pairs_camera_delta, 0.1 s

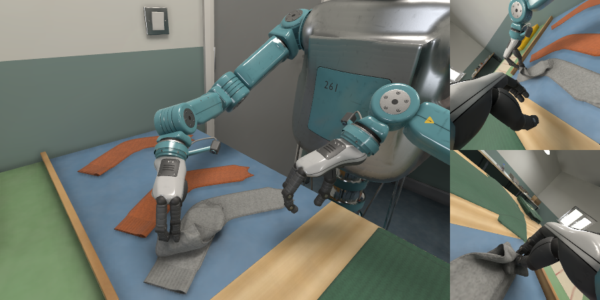R -96 152 461, -4 98 19, -2 19 -98, 0, tips 15 36 125, 23 49 125, 4 49 125. L 157 101 496, -9 89 45, 96 -4 28, 44, tips 15 -17 124, 21 -76 125, 4 -76 125. Base. Camera 1216, 2 -88 -47

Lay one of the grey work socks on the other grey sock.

R: position x=-5 y=+30 z=-1 rotation rx=-4.0 ry=-1.5 rz=+2.9 thumb thumb_x=+2 thumb_y=+17 thumb_z=-6 index index_x=-3 index_y=-9 index_z=-4 middle middle_x=+0 middle_y=-4 middle_z=-2 | L: position x=+0 y=+0 z=+0 rotation rx=+0.0 ry=+0.0 rz=+0.1 grip=+1 thumb thumb_x=+0 thumb_y=+0 thumb_z=+0 index index_x=+0 index_y=+0 index_z=+0 middle middle_x=+0 middle_y=+1 middle_z=-1
